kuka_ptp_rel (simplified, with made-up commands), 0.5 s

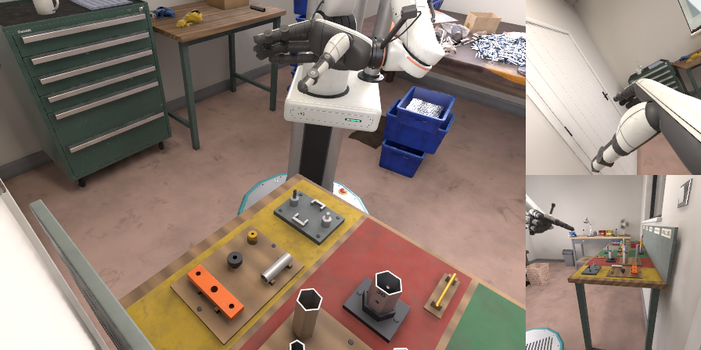R joints -33 4 138 -113 129 167, 437 -88 293, 64 -71 -27, -67 -70 25, 136, tips 21 -16 175, 30 148 177, 6 149 178, -18 150 173, -40 147 146. Torso joints 521. Base. Camera 1117 12 556, -75 -15 -64, -21 98 2

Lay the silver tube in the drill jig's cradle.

PTP_REL {A1 0.08, A2 0.00, A3 0.00, A4 0.03, A5 -0.13, A6 0.04}
SET_base({forward 22.6, left -35.5, turn_left 2.51})
